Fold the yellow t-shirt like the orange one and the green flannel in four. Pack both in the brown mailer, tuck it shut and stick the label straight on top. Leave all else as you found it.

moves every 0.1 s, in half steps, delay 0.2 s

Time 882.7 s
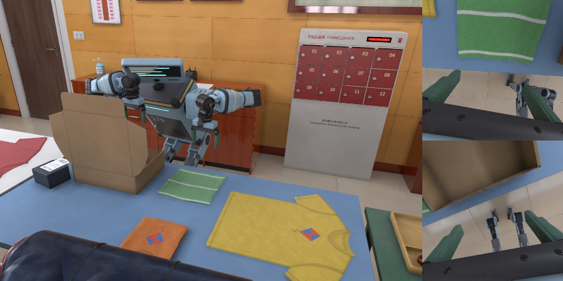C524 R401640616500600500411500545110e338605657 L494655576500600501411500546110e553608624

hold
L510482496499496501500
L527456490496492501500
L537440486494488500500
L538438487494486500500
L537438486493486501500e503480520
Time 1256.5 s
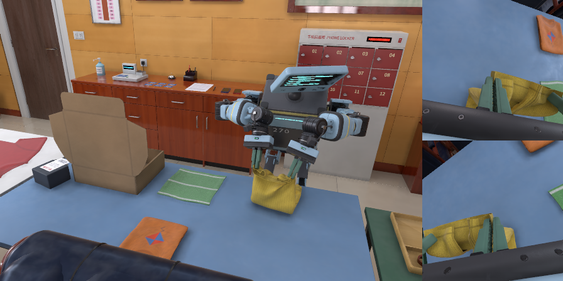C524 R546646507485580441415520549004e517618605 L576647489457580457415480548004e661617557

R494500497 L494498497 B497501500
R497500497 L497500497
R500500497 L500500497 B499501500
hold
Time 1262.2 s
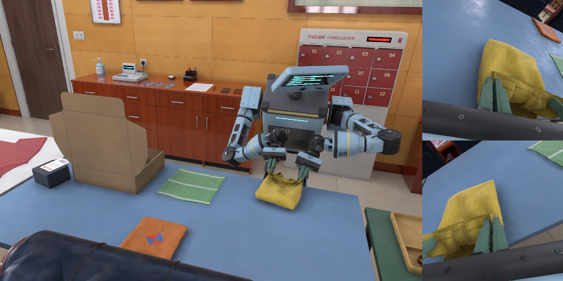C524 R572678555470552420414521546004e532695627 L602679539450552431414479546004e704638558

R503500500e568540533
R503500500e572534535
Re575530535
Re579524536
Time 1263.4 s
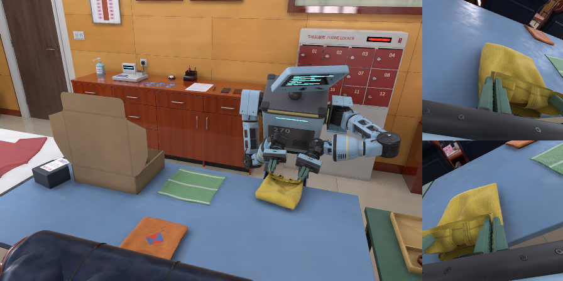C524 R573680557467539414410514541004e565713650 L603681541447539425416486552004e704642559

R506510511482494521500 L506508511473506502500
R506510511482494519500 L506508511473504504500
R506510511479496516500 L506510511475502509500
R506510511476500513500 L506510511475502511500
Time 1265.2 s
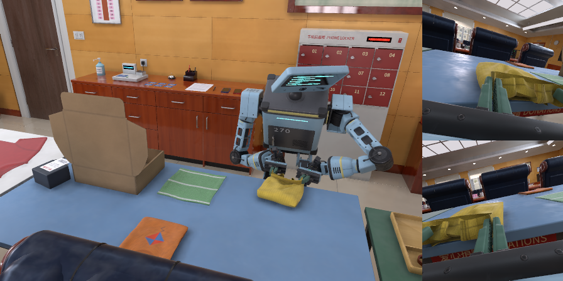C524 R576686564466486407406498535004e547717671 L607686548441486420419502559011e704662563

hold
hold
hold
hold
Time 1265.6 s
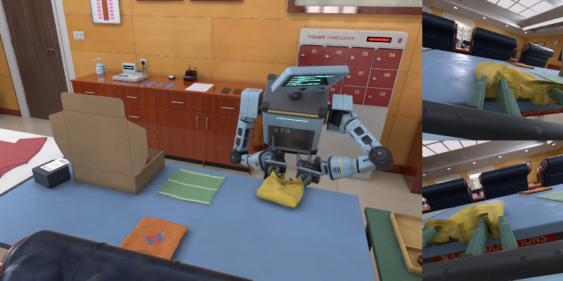C524 R576686564466486407406498535022e547717671 L607686548441486420419502559023e704662563

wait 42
R500500500500500500504 L501500501500500500504
R506502508 L504502510
R510504518500500500504 L510504518500500500508
R513502530 L513498524
R513498535e499500521 L511492525
R510498524 L509492517
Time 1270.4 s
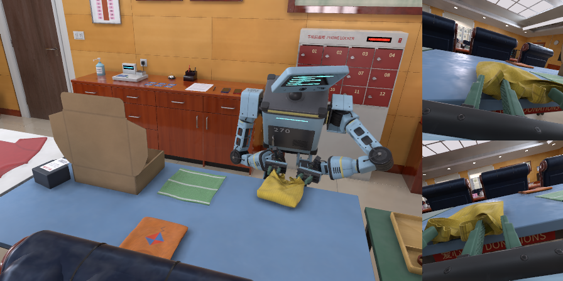C524 R578686567466486407406498535029e548717674 L608687551441486420419502559031e705663564

hold
R500500500 L500500500
hold
hold
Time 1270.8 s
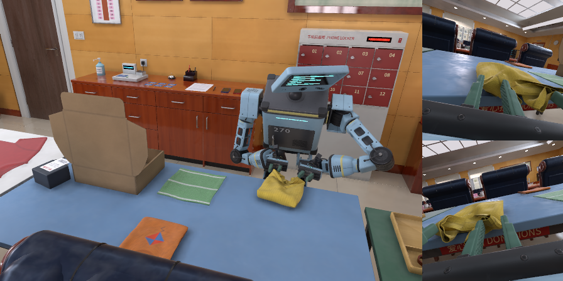C524 R580686571466486407406498535029e548717675 L610685553442486420419502559031e706663564

R497500511504500513505 L491466497507492499516e482486490
R496500521510498524510 L483436494513482496523e463478480
R496502527513498527500 L477434492520484491500e462472479
R497502525513500527505 L477452486524490487511e467466482
R497500523513500527500 L474460478527492487500
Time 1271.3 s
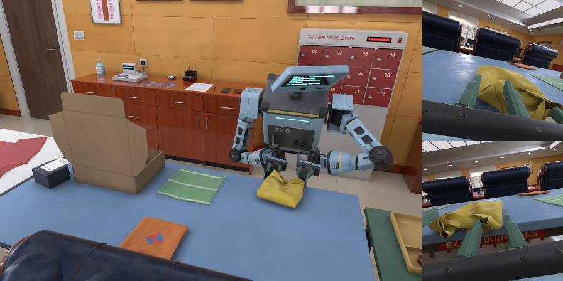C524 R579686573467487406407489534039e545717677 L608678553447491416416500554048e702661562

R496502521511498525505 L469466472528494486504
R496502521511498525500 L467472468530496484500
R497500520511500525505 L469478466530496484505e474454486
R496500518513500527500 L473480468530496484500
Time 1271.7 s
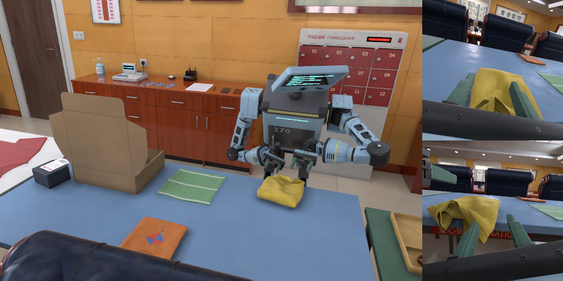C524 R579686579471490405411467531049e541716681 L602669548452513413412500548063e695653558

R494502517514500525505 L473480473532496484504
R496502516513500524500 L479482482532498484500
R496502513511498525500e480494503 L483484489530498484505
R494502511510498527500e475492500 L484486493530500484500
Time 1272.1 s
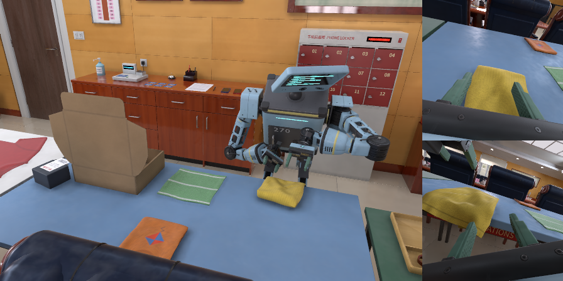C524 R578686583473494404419447526059e538715684 L595664541458538417411500545072e689644556

R494500511507498527505 L484484496531502486504
R496500510506498528500 L489484497531502486500e479464499
R497500509506496528500 L490488499530502484504
R496502510507496527500 L489486500530502484500
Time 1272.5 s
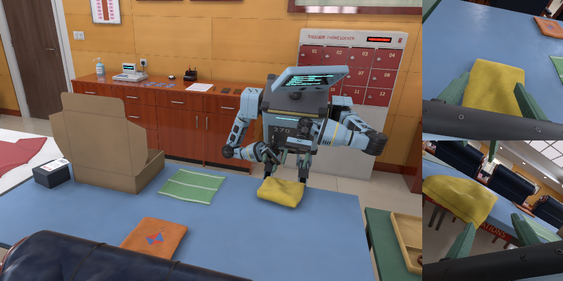C524 R576687586475496403434428520064e532713685 L591660539465563431411500545081e683635555

R496502510507496527505 L490490504531502486505
R496502507506498528500 L494490506531502486500
R496502507506498528500 L494492506530502484503
R496502507506496528500e476492499 L496494507530500484500
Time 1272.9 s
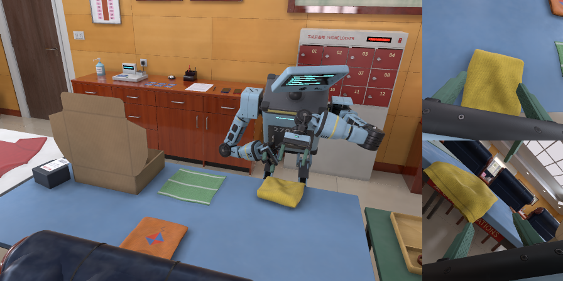C524 R576687588478497402448416515069e529711686 L589658539471579445411500547090e679631555

R496502507507496527505e476490496 L497496509530500484500
R496504507507498527500e480490497 L499496510530500484500
R497506506506498528503 L499496510528500486505e475472506
R497506506506496528500 L500498508528500486500e477468506
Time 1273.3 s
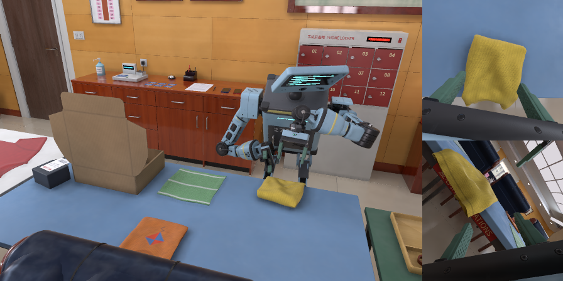C524 R575687589481497402467406509074e524710686 L589656541482592465412500547093e672628555

R496504504507496527500 L501496510531500486500e476466507
R497504503509498528500 L501498510532500484500e469470509
R497502503507498527500 L500496508527500487500e472472509
R499504501504498516500 L500502506516500493500
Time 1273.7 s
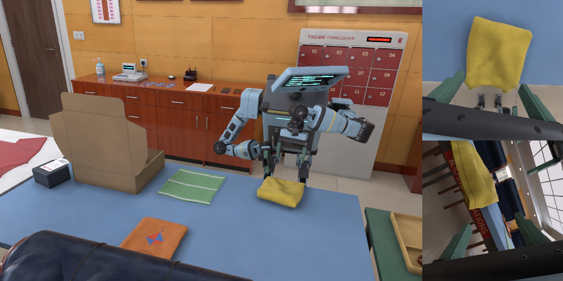C524 R574689591484499401487401503077e520708686 L589656543493599487412500547098e666622557

R500500500500498506503 L501498501504500496503
hold
L500500500500500500500
hold
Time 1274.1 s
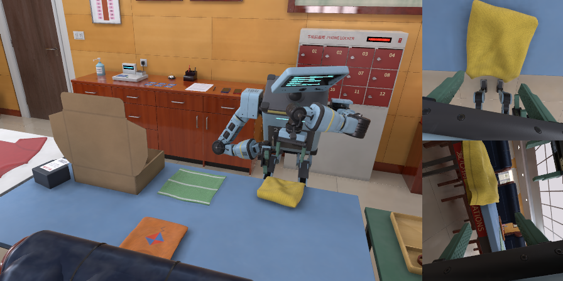C524 R574689591486500401501400500080e518707685 L589655544500600500412500547101e662619558

hold
hold
L503502494487506504497
L508504489475512509495
R500500500 L513504490470514510500
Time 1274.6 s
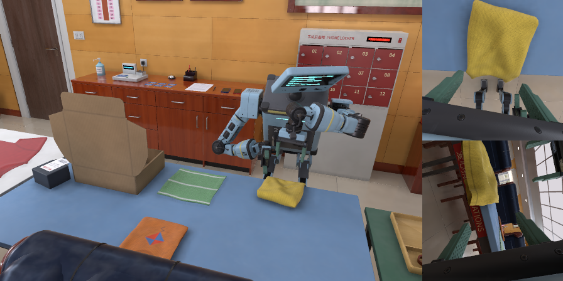C524 R574689591486500401500400500080e518707685 L589655544499600497413500549098e663619558

L513504490472514511500
L510506490473516510500
L510506490472516509496e541498498
L510506493470514510500
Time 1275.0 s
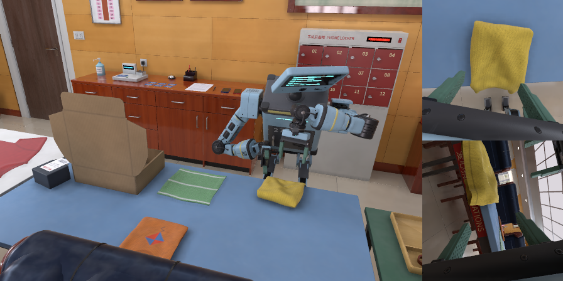C524 R574689591486500401500400500080e518707686 L591656541489596476419505558096e673620556

L511504494472514511500
L511508494473514507500
L511506494470514504496
L511506497470514502500
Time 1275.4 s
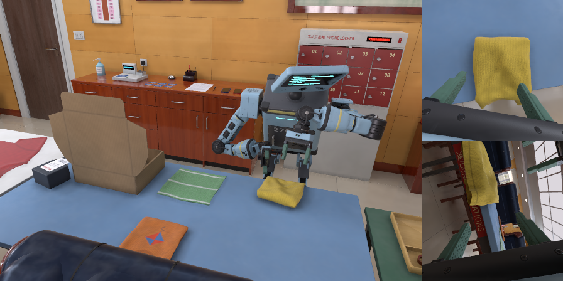C524 R574689591486500401500400500080e518706686 L593657540479589460424511564092e680620556

L514508497472514500500
L516510498470514499500
L516510501469514497496
L514510503470514499500e525502503
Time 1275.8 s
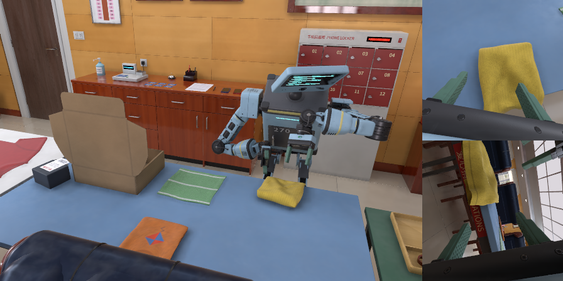C524 R574689591486500401500400500080e518706686 L596659539472578443431525568088e686621556

L514512503470514499500
L516512504470514499500
L514512508470514499497
L514512511469514497500
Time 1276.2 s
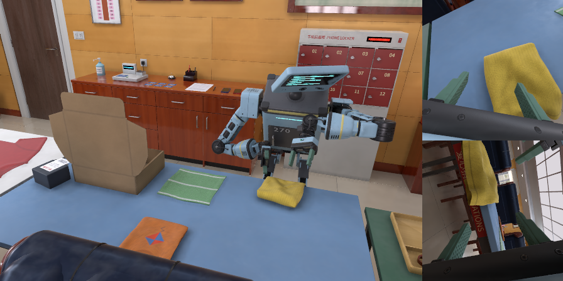C524 R574689591486500401500400500080e518706686 L600662540465561429440544567084e693624557

L514512511469514497500
L516514513469512497500
L517514517469508495500e504514499
L520514520469504495500e490512499
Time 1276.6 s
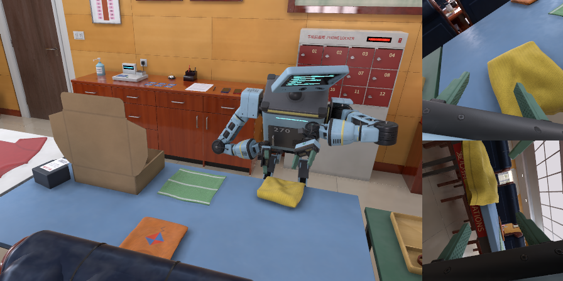C524 R574689591486500401500400500080e518706686 L603664542458546421447558562081e696626557

L519514524467504496500
L520516528466506495500
L521518530466506495500
L523518531466506495500
